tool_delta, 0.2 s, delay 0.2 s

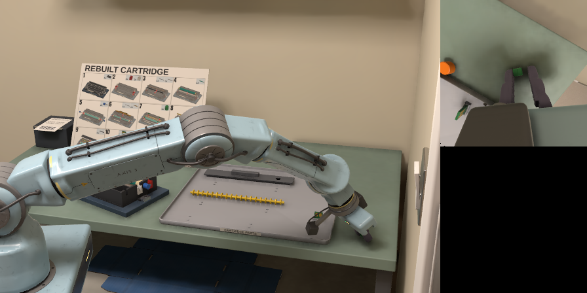R 314 733 1279, 47 86 21, 40 0 -92, 22. Base. Camera 1529, -1 37 93, 100 2 0

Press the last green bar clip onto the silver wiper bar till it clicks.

R500500500500500500484 B500500500
